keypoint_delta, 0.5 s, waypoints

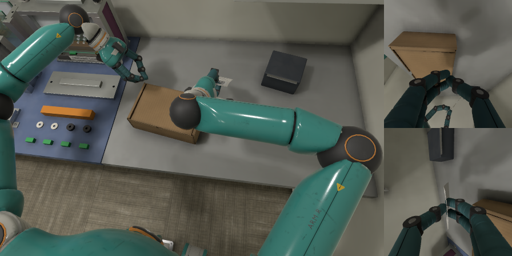R 20 556 399, 28 62 73, -21 78 -59, 0, tips 0 -10 145, 12 3 146, -12 4 145. L -211 585 465, 55 82 -17, 31 -1 95, 0, tips 0 5 145, 12 -4 147, -12 -4 146. Base. Camera 1505, -8 90 42, 100 8 0

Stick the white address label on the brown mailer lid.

R340500470492500503494500502t500508497i500493497m500493497 L500500500t500498499i500502499m500502499
